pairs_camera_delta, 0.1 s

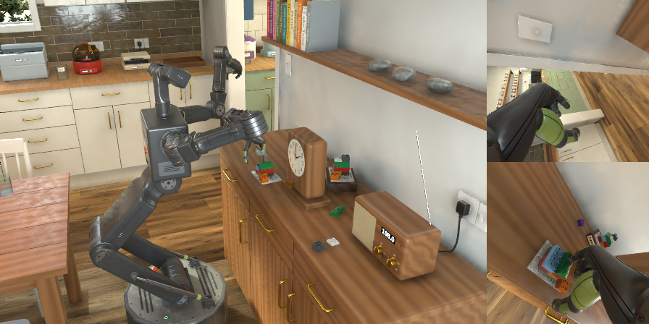R 57 -7 1959, 5 99 10, 94 -8 33, 48, tips 15 2 124, 17 87 126, 6 44 74, -10 40 66, -21 39 60. L -62 -471 2457, -25 49 83, -91 18 -38, 26, tips 15 -18 124, 15 -75 126, 7 -43 74, -10 -40 66, -22 -39 59. Base. Camera 888, -2 -91 -41

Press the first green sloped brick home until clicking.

R: position x=-3 y=+2 z=+1 rotation rx=-0.7 ry=-0.3 rz=+1.6 grip=+1 thumb thumb_x=+0 thumb_y=+0 thumb_z=+0 index index_x=-1 index_y=+3 index_z=-1 middle middle_x=+0 middle_y=+0 middle_z=+0 little little_x=+0 little_y=+0 little_z=+0 | L: position x=-3 y=+0 z=+3 rotation rx=+0.0 ry=+0.0 rz=-0.1 grip=-1 thumb thumb_x=+0 thumb_y=+0 thumb_z=+0 index index_x=+0 index_y=+0 index_z=+0 middle middle_x=+0 middle_y=+0 middle_z=+0 ring ring_x=+0 ring_y=+0 ring_z=+0 little little_x=+0 little_y=+0 little_z=+0 | base forward=+0 left=+0 turn_left=+0.0
